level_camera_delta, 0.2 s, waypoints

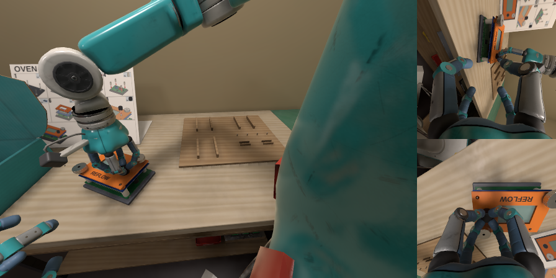R -212 260 236, -1 100 0, -44 -1 90, 13, tips 0 -13 122, 14 0 121, 0 14 122, -13 0 121. L -246 230 68, 8 48 87, -67 -63 40, 66, tips 0 40 123, 40 0 123, 0 -40 123, -40 0 123. Base. Head -55 36. Camera 343, 0 59 81, 100 0 0

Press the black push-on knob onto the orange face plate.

R499497500500500500487t500529477i462500464m500461463r538500463 L500500500500500500499t500500500i500500500m500500500r500500500 B500500500
